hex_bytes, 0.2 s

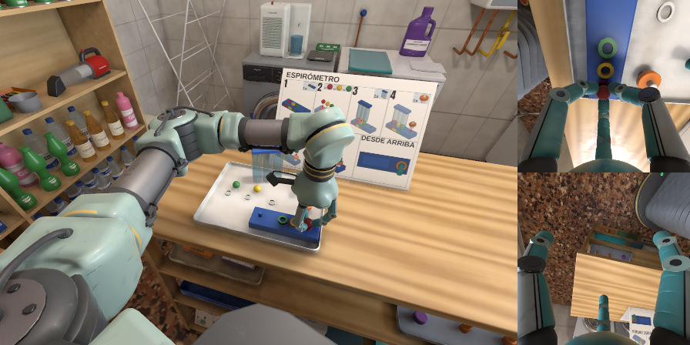R 584 264 -25, 0 100 0, -84 0 54, 142, tips 0 -82 147, 71 41 147, -71 41 147. L 115 462 363, 0 100 0, -30 0 95, 18, tips 0 16 146, 15 -9 146, -15 -9 146. Base. Head 33 41. Camera 512, 0 65 76, 100 0 0

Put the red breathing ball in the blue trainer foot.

8008008008008008000008008008008008008008008008007F680180A800800800DAF80083880F8447D781A7BC7D781A800800800800800
